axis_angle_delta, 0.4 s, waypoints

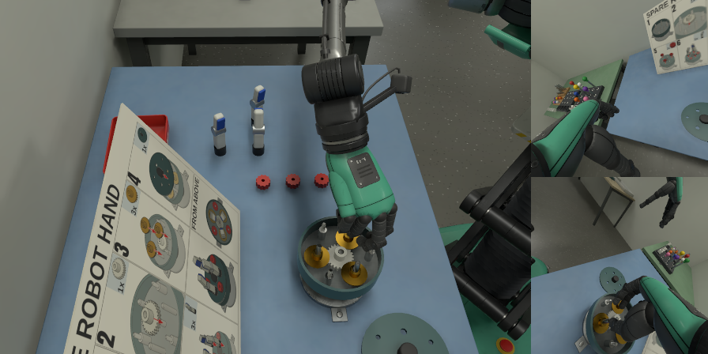R 502 -164 125, 3 -1 -100, 24 97 0, 22, tips 15 28 124, 24 65 125, 7 66 125, -10 41 59, -22 40 54. L 542 178 242, 0 0 -100, -100 0 0, 96, tips 15 12 123, 21 -106 124, 4 -106 125, -12 -107 122, -28 -104 102. Base. Camera 849 8 686, -42 -46 -78, -75 66 2

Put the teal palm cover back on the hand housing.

right position: 1.6 6.0 1.2; rotation: 0.00 0.02 -1.00 36.0; gripper: 3.2; thumb: 0.0 -0.5 0.0; index: 0.0 0.5 0.0; middle: 0.0 0.5 -0.1; ring: 0.0 0.0 0.7; little: 0.0 0.0 0.4
left position: 0.0 0.0 0.0
base: 0.0 0.0 0.0
